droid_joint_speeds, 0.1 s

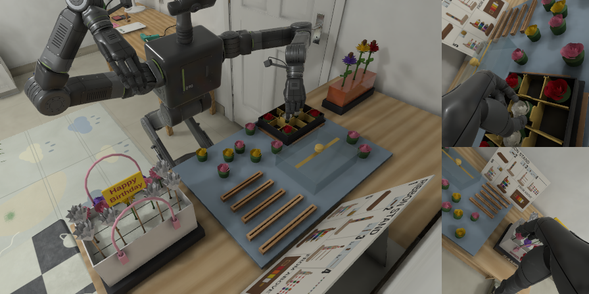R joints 151 73 -70 115 -68 115 -136, 296 -324 354, 0 0 -100, 99 11 0, 96, tips 15 -12 123, 21 106 124, 4 106 125, -13 107 122, -28 104 102. L joints 103 64 -84 121 87 -61 15, 463 178 77, 0 0 -100, -70 71 0, 14, tips 15 -27 125, 16 -68 125, 7 -43 69, -10 -41 61, -22 -39 56. Torso joints 174. Base. Camera 1020 -546 723, -60 42 -67, 62 78 -6

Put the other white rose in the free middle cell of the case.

[0.00, 0.00, 0.00, 0.00, 0.00, 0.00, 0.00, 0.00, 0.000, 0.000, 0.000, 0.000, 0.000, 0.000, 0.000, 0.000, 0.000, 0.000, 0.000, 0.000, 0.000, 0.000, 0.000, -0.02, 0.01, 0.00, 0.00, -0.01, 0.01, -0.01, 0.86, -0.004, 0.020, 0.005, 0.000, -0.020, 0.005, 0.000, 0.000, 0.000, 0.000, 0.000, 0.000, 0.000, 0.000, 0.000, 0.000, 0.000, 0.000, 0.00]
